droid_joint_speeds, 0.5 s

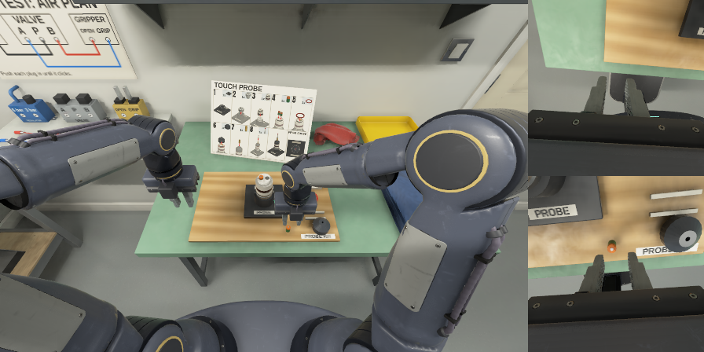R joints -31 32 -11 113 -18 45 36, 390 -85 80, -1 -1 -100, 0 -100 1, 31. L joints -7 9 3 109 -22 67 20, 384 214 193, 0 0 -100, 1 -100 0, 25. Torso joints 522. Base. Head 0 49. Camera 51 1 683, 66 0 -76, 0 -100 0

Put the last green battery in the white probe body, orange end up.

[0.00, 0.07, 0.00, 0.00, 0.00, -0.06, 0.02, 0.72, 0.14, -0.19, -0.10, 0.13, 0.00, -0.03, -0.25, 0.77, 0.000, 0.000, 0.000, 0.000, 0.00, 0.00]
